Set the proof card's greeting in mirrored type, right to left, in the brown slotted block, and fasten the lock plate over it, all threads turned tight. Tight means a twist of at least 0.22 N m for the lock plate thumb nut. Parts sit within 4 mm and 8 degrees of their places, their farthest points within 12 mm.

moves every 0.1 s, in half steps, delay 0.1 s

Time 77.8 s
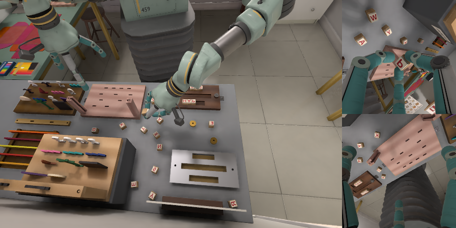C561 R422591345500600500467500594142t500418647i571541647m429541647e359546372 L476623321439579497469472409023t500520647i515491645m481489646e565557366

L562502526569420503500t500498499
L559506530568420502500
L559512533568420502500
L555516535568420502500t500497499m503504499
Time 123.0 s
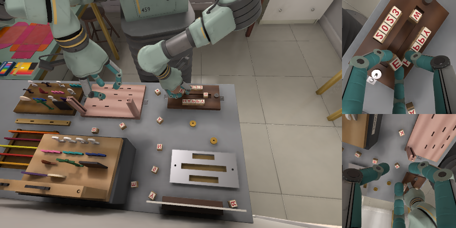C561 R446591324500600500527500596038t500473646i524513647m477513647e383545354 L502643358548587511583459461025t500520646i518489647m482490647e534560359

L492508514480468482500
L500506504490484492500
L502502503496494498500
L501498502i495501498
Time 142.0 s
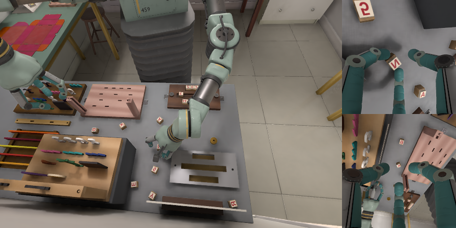C561 R406591317500600500527500596038t500473646i524513647m477513647e361546370 L476654299450587503413450504032t500524647i521488647m479488647e534588360

Lt500497499i495503498m505503498
Lt500498500i498501500m502501500
Lt500498499i497502499m503502499
L503492505t500498499i496502498m504502498
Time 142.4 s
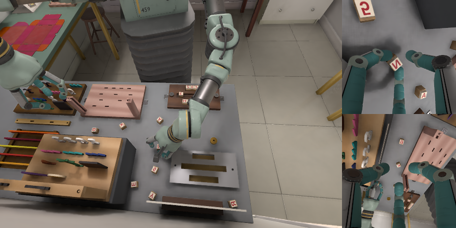C561 R406591317500600500527500596038t500473646i524513647m477513647e361546370 L476655299450587503413450504027t500521646i519490646m481489646e535588360

L506488506t500497499i495502498m505503498
L512476505
L516464504
L519456505m504501499
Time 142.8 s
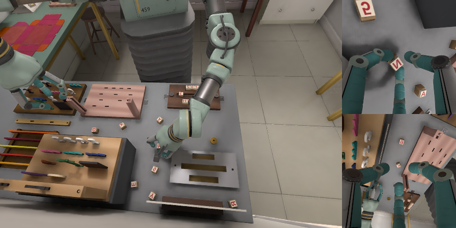C561 R406591317500600500527500596038t500473646i524513647m477513647e361546370 L477652299450587503413450504023t500518645i518491646m482491646e537587360

L519456505
L515470505
hold
hold
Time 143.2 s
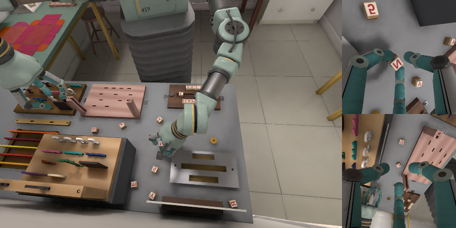C561 R406591317500600500527500596038t500473646i524513647m477513647e361546370 L480646299450587503413450504023t500518645i518491646m481491646e541583360

hold
L502490515503494498500
L505484525508484493500
L510484541519464484500
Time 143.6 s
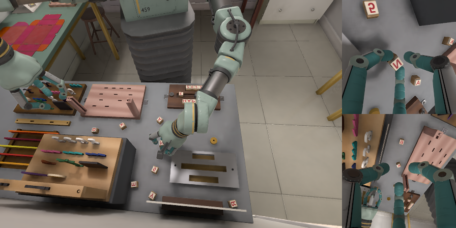C561 R406591317500600500527500596038t500473646i524513647m477513647e361546370 L480645300452587503413452500023t500518645i518491646m481491646e543582360

L513488553530442476500
L514492564536426470500
L516492567535418465500
L517494569531412466500
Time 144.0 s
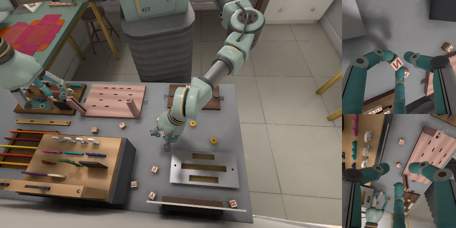C561 R406591317500600500527500596038t500473646i524513647m477513647e361546370 L482644309464593504413468461023t500518645i518491646m481491646e548578360

L516494567528410465500
L515496568524410465500
L515496568518410464500
L515496568513410462500
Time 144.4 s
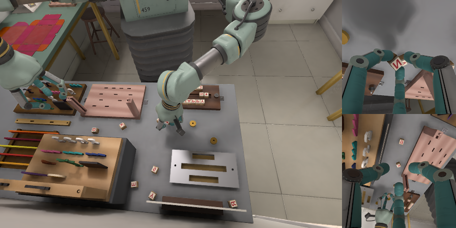C561 R406591317500600500527500596038t500473646i524513647m477513647e361546370 L486644323487599505452498412023t500518645i518491646m481491646e550569360

L515496568508408463500
L515496568504408463500
L515496568499408463500
L515496568494408462500i496501499
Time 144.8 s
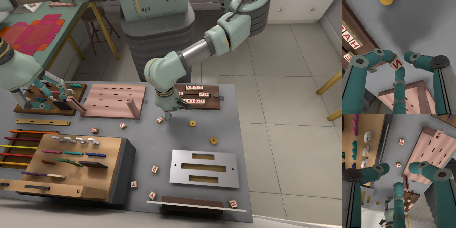C561 R406591317500600500527500596038t500473646i524513647m477513647e361546370 L490643335508599507509506401023t500518645i518491646m481491646e547564360

L515496568489410462500
L516498567484410461500
L515498568479412461500t500503502i500499501m501498501
L515500568475412461500i500498501
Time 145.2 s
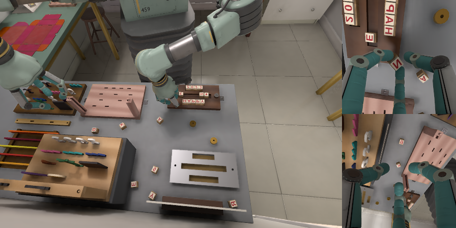C561 R406591317500600500527500596038t500473646i524513647m477513647e361546370 L493643348529595508562488422024t500519646i519491646m481491646e541563359

L515500565470416462500t500502501m501498501
L515502561470424464500i498499500m502499500
L513502553472434468500
L508506537477452476500
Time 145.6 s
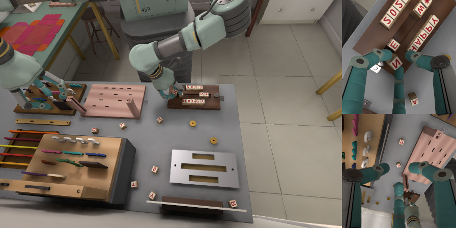C561 R406591317500600500527500596038t500473646i524513647m477513647e361546370 L496644359546588509585459465027t500520647i519489647m481489647e534564358

L505508520484468484500m502500499
hold
Li497501499
Lm503501499
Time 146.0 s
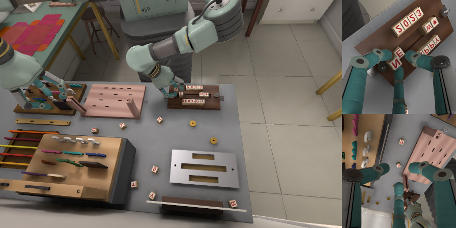C561 R406591317500600500527500596038t500473646i524513647m477513647e361546370 L497645361551585510585451481027t500520647i519489647m481489647e531566358

L501498502500500500500
hold
Li497501498
L501504502498496492500
L500508500496494486500i497501498
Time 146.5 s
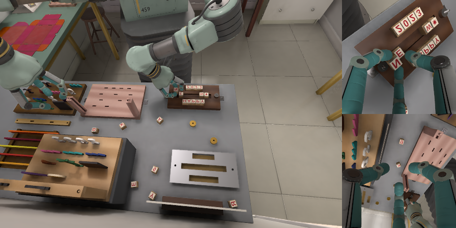C561 R406591317500600500527500596038t500473646i524513647m477513647e361546370 L497645361551585510585451481026t500520647i519489647m481489647e530566358

L500512500i497501499m503501498
L501514502497498495500
L502516503i496500499m504501498
L504516502
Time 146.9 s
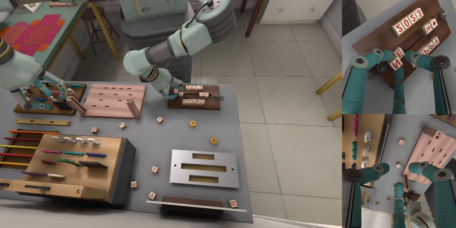C561 R406591317500600500527500596038t500473646i524513647m477513647e361546370 L497648361556582509582445484026t500520647i519490646m482490646e527568358

L508510502
L514504501m504501499
L519500500
L519498500500500500500
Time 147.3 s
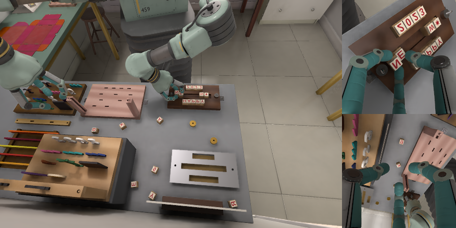C561 R406591317500600500527500596038t500473646i524513647m477513647e361546370 L498650361556582509582445484026t500520647i518489646m482490646e528569358

L513500502
Lm504501499
L504502502i495501499
L503504501
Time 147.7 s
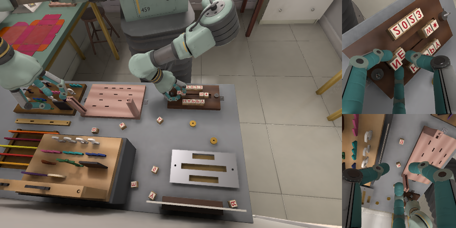C561 R406591317500600500527500596038t500473646i524513647m477513647e361546370 L500650360556582509582445484026t500520647i518489646m482490646e529569358

L502504499m504501499
L501502497
L501500502491500501500
L500502507482500501500
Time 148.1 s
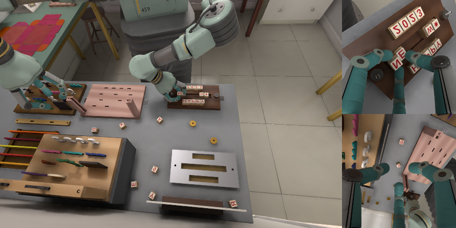C561 R406591317500600500527500596038t500473646i524513647m477513647e361546370 L500651360557582509582445484025t500520647i518490647m482490647e529570358

L502502511476500503500m504501499
L502502511476500503500
L502500508483500503500
Li495499499m505500499
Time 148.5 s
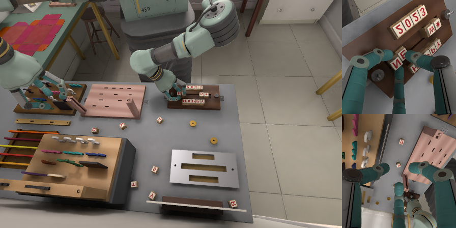C561 R406591317500600500527500596038t500473646i524513647m477513647e361546370 L500652361555583497583445492025t500520647i518490647m482490647e530570358

hold
hold
hold
Lm505501498
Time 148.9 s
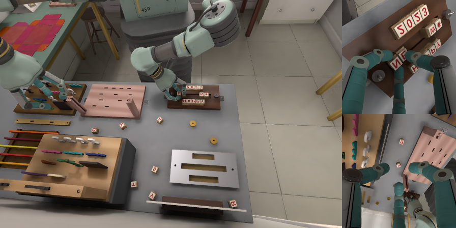C561 R406591317500600500527500596038t500473646i524513647m477513647e361546370 L500652361555584496583445493026t500520647i518489647m482489647e530570358

L503500501i494501498
hold
Lm505501498
hold
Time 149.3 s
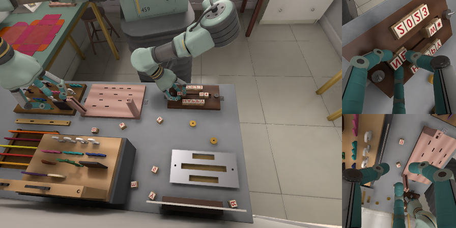C561 R406591317500600500527500596038t500473646i524513647m477513647e361546370 L500652361555584496583445493025t500520647i519490647m482490647e530570358

hold
L503496501t500507500i500497498m498497498
Li501496498m497497498
L505494501i502496498m496497498
L504490502i502497499m496498500
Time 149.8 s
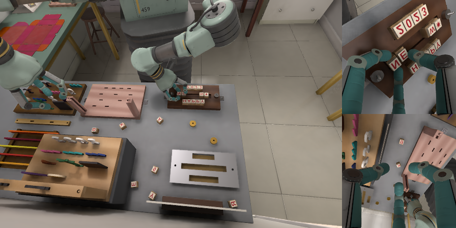C561 R406591317500600500527500596038t500473646i524513647m477513647e361546370 L501652361555584496583445493034t500527647i520487645m480487645e530570358

L504482502i503499500m497499501
L502472503499500498500i503500501m498500502
L502458503
L502444503
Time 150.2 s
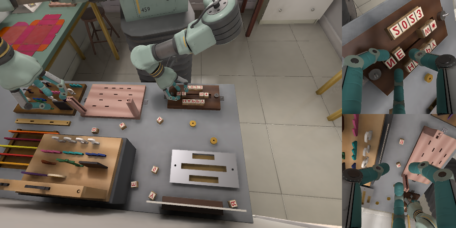C561 R406591317500600500527500596038t500473646i524513647m477513647e361546370 L501647361555583496583444493038t500527647i523486646m477486646e531566358

L501438502i501501501
L501444502
L502464503
L502482503
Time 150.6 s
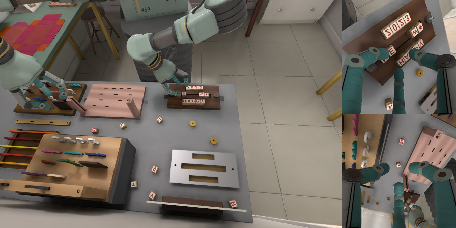C561 R406591317500600500527500596038t500473646i524513647m477513647e361546370 L501638361555583496583444493039t500527647i524486647m477486647e532559359

hold
hold
hold
B501504505
B503515518
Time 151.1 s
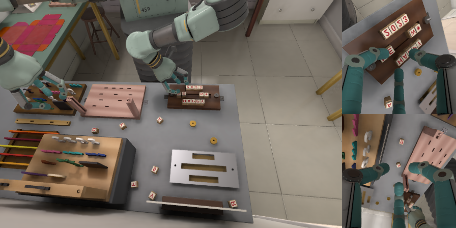C561 R406591317500600500527500596038t500473646i524513647m477513647e361546370 L501637361555583496583444493038t500527647i524487647m477486647e532558359

B505530536
L514500501 B506543552
B506550561
B507550561
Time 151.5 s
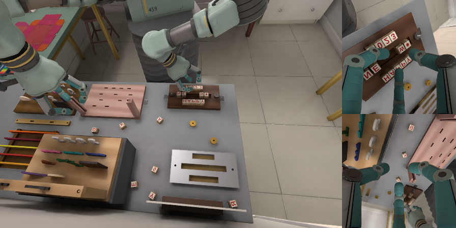C561 R429592311501600500518500598038t500473646i524513647m477513647e381546359 L519637364556583501583444501038t500527647i524487647m477486647e552558365

B506543552
B505531537
B502515519
B504507513
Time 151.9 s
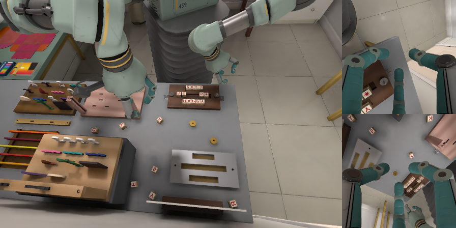C561 R475591308499600500502500600038t500473646i524513647m477513647e415546347 L555637374554584510582445514038t500527647i524487647m477486647e583558379

B512512523
B523523541
B531533555
B534538562
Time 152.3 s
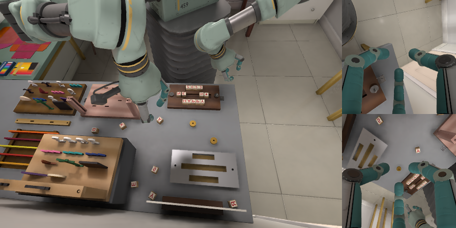C561 R490592302502600500494500600038t500473646i524513647m477513647e440546333 L566637374555582514580443521038t500527647i524487647m477486647e603558385

B533537560
B528531550
B518520533
B507508514
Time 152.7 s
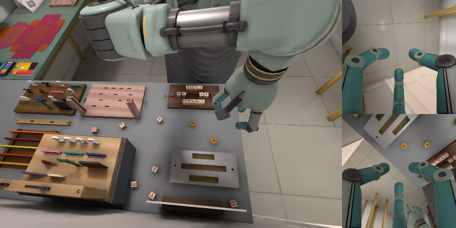C561 R540591297499600500477500597038t500473646i524513647m477513647e474546320 L602638381550584523576445534038t500527647i524487647m477486647e628558394

hold
hold
hold
hold
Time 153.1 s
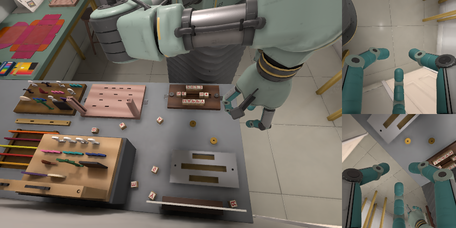C561 R538591297501600500476500597038t500473646i524513647m477513647e474546320 L600637381551583524575444535038t500527647i524487647m477486647e628558395

hold
hold
hold
hold
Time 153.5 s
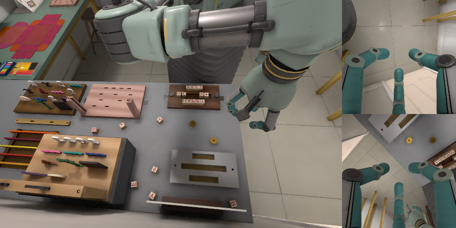C561 R542591297500600500476500597038t500473646i524513647m477513647e476546320 L602638381550583524575445535038t500527647i524487647m477486647e629558395

hold
hold
hold
R490504506500512500500t500499500 L502498503
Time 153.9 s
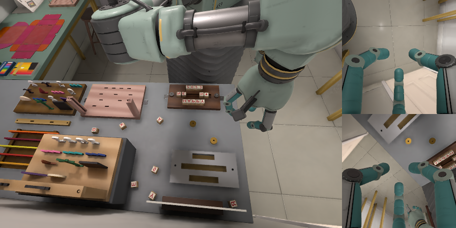C561 R540591297500600500476500597038t500473646i524513647m477513647e475546320 L601637381550583524575444535038t500527647i524487647m477486647e629558395

R473512509499528498500
R444524515498552497500
R422534518495574496500
R408542522497590495500
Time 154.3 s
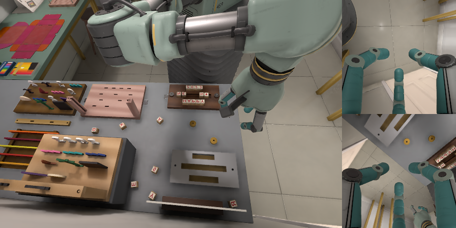C561 R534595298501600499498501600039t500472646i524513647m477513647e465551322 L601637381550583524575444535038t500527647i524487647m477486647e629558395

R404548522497596495500
R404548522499598494500
R404548522499598494500
R406548521499598491500
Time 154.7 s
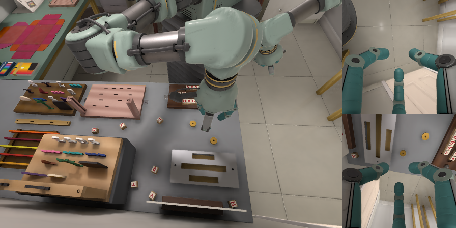C561 R516604302504600496556501583039t500472646i524513647m477513647e447561330 L601637381550583524575444535038t500527647i524487647m477486647e629558395

R405550516501598490500
R405552505501600490500
R407556492503600489500
R415558474503598489500
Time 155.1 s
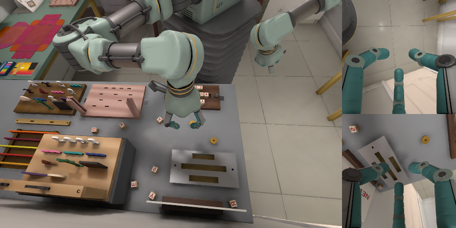C561 R498614304506600492595496532039t500472646i524513647m477513647e432568343 L601637381550583524575444535038t500527647i524487647m477486647e629558395

R423558457502598487500
R437556440504598486500
R446554425504596486500
R457554412502582487500
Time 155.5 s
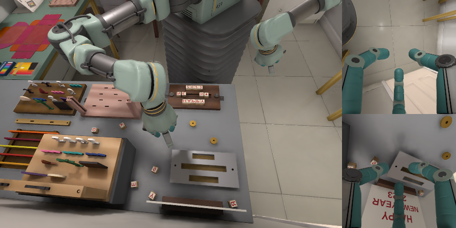C561 R484626295509599490594488470039t500472646i524513647m477513647e427570348 L601637381550583524575444535038t500527647i524487647m477486647e629558395

R460556401501564490500
R460560389501538495500
R459564383
R462564388498504501500e573502431
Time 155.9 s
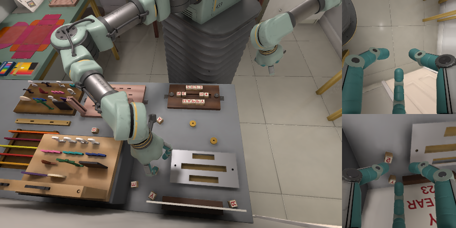C561 R476637275511599488576484437039t500472646i524513647m477513647e435570340 L601637381550583524575444535038t500527647i524487647m477486647e629558395

R467560405e574506436
R479548436e560508453
R490534467e543514467
R497516490e522508482
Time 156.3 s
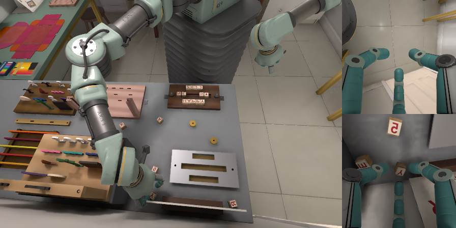C561 R470649258510599488575484436039t500472646i524513647m477513647e445571331 L601638381550583524575444535038t500527647i524487647m477486647e629559395

hold
hold
hold
R502496503
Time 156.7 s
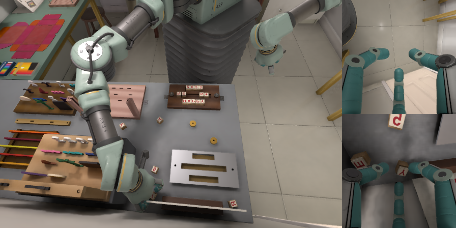C561 R470651258510599487576484436039t500472646i524513647m477513647e446571331 L601637381550583524575444535038t500527647i524487647m477486647e629558395

hold
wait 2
R503494505
hold
hold
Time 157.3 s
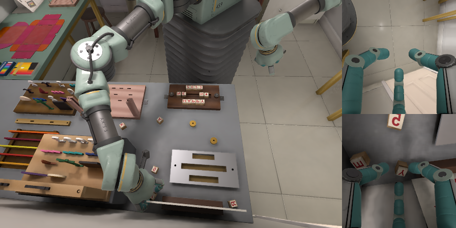C561 R470650258510599487576484437039t500472646i524513647m477513647e446571331 L601637381550583524575444535038t500527647i524487647m477486647e629558395

hold
R498508504500502500500
R498520504500504500500
R499526505500504500500
R500524504497504499500t500503500i496498500m504498500
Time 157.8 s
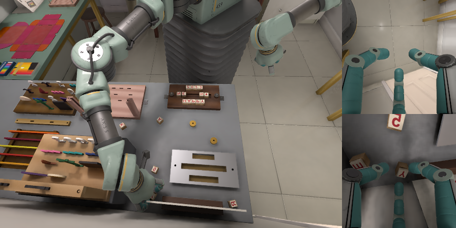C561 R470652258510599487575484436039t500472646i524513647m477513647e446572331 L601637381550583524575444535038t500527647i524487647m477486647e629558395

Rt500504500
R501504502t500504500i495498500m505497500
R501496502500500500500t500504500i497498500
Rt500501500i497498499m503498499
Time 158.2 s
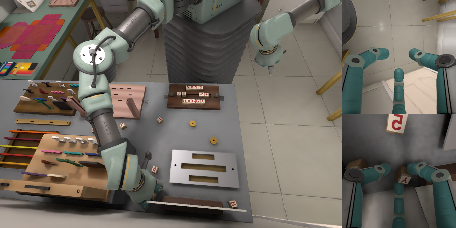C561 R470656258510599486574483435030t500476646i520512647m481511647e447573330 L601637381550583524575444535038t500527647i524487647m477486647e629558395

Rt500502499i495497498m505497498
hold
R500492504t500503499i494497498m506498498
R500486504
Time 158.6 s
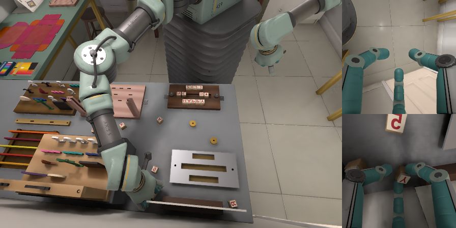C561 R470656258510599486574483435026t500479645i519510646m482509646e447573330 L601637381550583524575444535038t500527647i524487647m477486647e629558395

R500474504m505499498
R500464504i495499498
R502456503
R502458503
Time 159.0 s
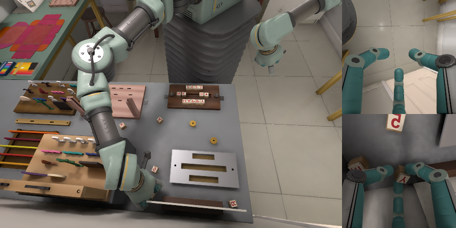C561 R470652258510599486574483435024t500480645i519509646m482508646e445572331 L601637381550583524575444535038t500527647i524487647m477486647e629558395

R502470503
R499484503
hold
R499496503
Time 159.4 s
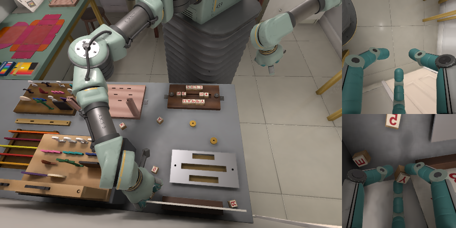C561 R470647258510599486574483435024t500480645i519509646m482508646e444571332 L601637381550583524575444535038t500527647i524487647m477486647e629558395

hold
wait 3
R498496504
hold
hold
